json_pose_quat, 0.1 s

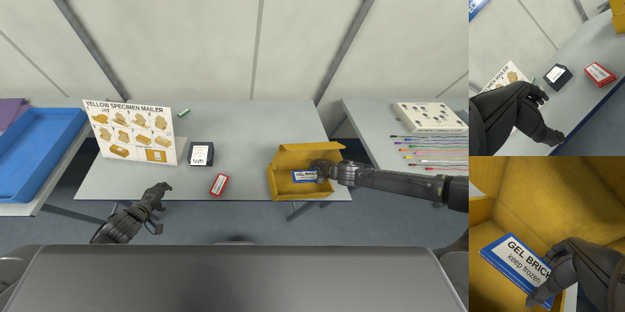R 448 -356 875, 0 0 -100, 100 8 0, 55, tips 13 -7 104, 18 60 105, 3 60 106, -11 59 102, -23 57 92. L 311 260 924, 21 -3 -98, -97 14 -21, 62, tips 13 -2 104, 18 -76 105, 3 -77 105, -10 -77 102, -23 -79 90. Base. Head 0 57. Camera 122 0 1527, 54 0 -84, 0 -100 0
{"right": {"position": [0.448, -0.356, 0.875], "rotation": [0.002, -0.679, -0.734, 0.001], "gripper": 0.055, "thumb": [0.013, -0.007, 0.104], "index": [0.018, 0.060, 0.105], "middle": [0.003, 0.060, 0.106], "ring": [-0.011, 0.059, 0.102], "little": [-0.023, 0.057, 0.092]}, "left": {"position": [0.311, 0.260, 0.924], "rotation": [0.069, -0.653, 0.750, -0.077], "gripper": 0.062, "thumb": [0.013, -0.002, 0.104], "index": [0.018, -0.076, 0.105], "middle": [0.003, -0.077, 0.105], "ring": [-0.010, -0.077, 0.102], "little": [-0.023, -0.079, 0.090]}, "base": [0.000, 0.000, 0.000], "head": [0.005, 1.003]}

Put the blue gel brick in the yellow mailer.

{"right": {"position": [0.463, -0.355, 0.838], "rotation": [0.000, -0.679, -0.734, 0.000], "gripper": 0.040, "thumb": [0.012, 0.009, 0.107], "index": [0.018, 0.051, 0.103], "middle": [0.004, 0.056, 0.104], "ring": [-0.011, 0.056, 0.103]}, "left": {"rotation": [0.069, -0.653, 0.750, -0.078], "index": [0.018, -0.077, 0.105], "middle": [0.003, -0.076, 0.105], "ring": [-0.010, -0.078, 0.101], "little": [-0.024, -0.079, 0.090]}}
